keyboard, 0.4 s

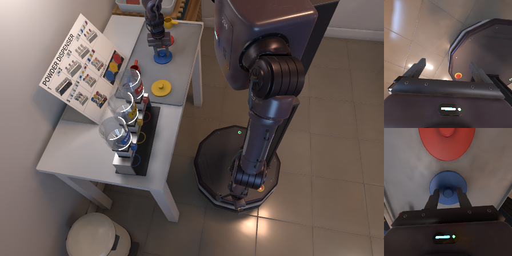R -212 1027 1040, 0 100 0, 100 0 3, 44. L 135 1335 355, 0 100 0, -23 0 97, 110. Base. Camera 1807, -5 87 50, 100 6 0

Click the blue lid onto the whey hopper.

R> d1 x44
